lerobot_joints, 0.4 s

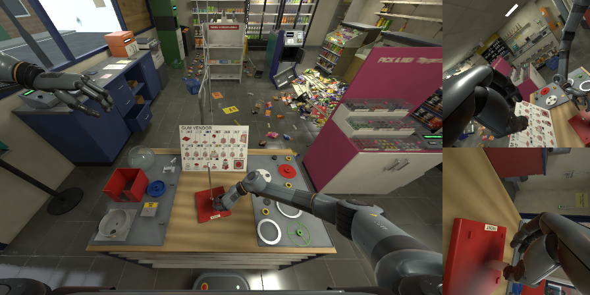R joints 37 36 -77 66 -48 50 8, 454 11 93, 36 61 -70, -86 50 -1, 32, tips 17 22 124, 26 71 125, 6 71 124, -13 40 67. L joints 31 81 1 85 137 -91 -57, 521 363 570, 9 -39 -91, -19 90 -40, 24, tips 17 -26 124, 25 -67 124, 6 -67 125, -13 -40 67. Torso joints 936. Base. Head 0 46. Camera 132 1 812, 70 0 -72, 0 -100 0
{"right_j1.pos": 37.2, "right_j2.pos": 36.4, "right_j3.pos": -76.5, "right_j4.pos": 66.2, "right_j5.pos": -48.1, "right_j6.pos": 49.7, "right_j7.pos": 8.4, "right_grip.pos": 34, "right_thumb_x.pos": 16.9, "right_thumb_y.pos": 22.2, "right_thumb_z.pos": 123.6, "right_index_x.pos": 25.7, "right_index_y.pos": 71.1, "right_index_z.pos": 124.9, "right_middle_x.pos": 5.6, "right_middle_y.pos": 70.9, "right_middle_z.pos": 124.3, "right_ring_x.pos": -13.1, "right_ring_y.pos": 40.5, "right_ring_z.pos": 67.0, "left_j1.pos": 30.7, "left_j2.pos": 80.5, "left_j3.pos": 1.1, "left_j4.pos": 85.4, "left_j5.pos": 137.2, "left_j6.pos": -91.4, "left_j7.pos": -56.7, "left_grip.pos": 25, "left_thumb_x.pos": 16.9, "left_thumb_y.pos": -26.5, "left_thumb_z.pos": 123.5, "left_index_x.pos": 25.4, "left_index_y.pos": -67.4, "left_index_z.pos": 124.3, "left_middle_x.pos": 5.6, "left_middle_y.pos": -67.2, "left_middle_z.pos": 124.5, "left_ring_x.pos": -13.1, "left_ring_y.pos": -40.5, "left_ring_z.pos": 66.6, "t1.pos": 936.2, "forward.pos": 0.0, "left.pos": 0.0, "turn_left.pos": 0.0, "pan.pos": 0.0, "tilt.pos": 45.9}

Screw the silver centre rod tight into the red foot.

{"right_j1.pos": 37.7, "right_j2.pos": 35.1, "right_j3.pos": -76.7, "right_j4.pos": 64.7, "right_j5.pos": -48.0, "right_j6.pos": 49.6, "right_j7.pos": 8.5, "right_grip.pos": 33, "right_thumb_x.pos": 17.0, "right_thumb_y.pos": 22.1, "right_thumb_z.pos": 123.6, "right_index_x.pos": 25.8, "right_index_y.pos": 71.1, "right_index_z.pos": 124.8, "right_middle_x.pos": 5.6, "right_middle_y.pos": 71.0, "right_middle_z.pos": 124.3, "right_ring_x.pos": -13.2, "right_ring_y.pos": 39.7, "right_ring_z.pos": 66.5, "left_j1.pos": 30.8, "left_j2.pos": 80.5, "left_j3.pos": 1.1, "left_j4.pos": 85.3, "left_j5.pos": 137.3, "left_j6.pos": -91.5, "left_j7.pos": -56.8, "left_grip.pos": 26, "left_thumb_x.pos": 17.0, "left_thumb_y.pos": -26.8, "left_thumb_z.pos": 123.8, "left_index_x.pos": 25.6, "left_index_y.pos": -67.3, "left_index_z.pos": 124.3, "left_middle_x.pos": 5.6, "left_middle_y.pos": -67.1, "left_middle_z.pos": 124.6, "left_ring_x.pos": -13.3, "left_ring_y.pos": -39.9, "left_ring_z.pos": 66.2, "t1.pos": 936.2, "forward.pos": 0.0, "left.pos": 0.0, "turn_left.pos": 0.0, "pan.pos": 0.0, "tilt.pos": 45.9}
